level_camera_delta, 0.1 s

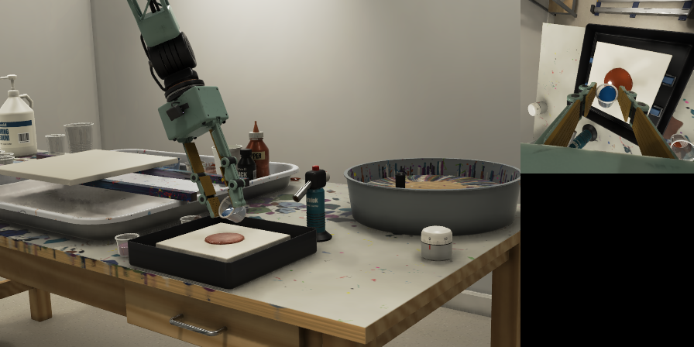R -87 332 1495, 31 90 -29, -77 42 48, 51. Base. Camera 1236, -1 18 98, 100 4 0

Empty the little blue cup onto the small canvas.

R500503495508529488498 B500500500
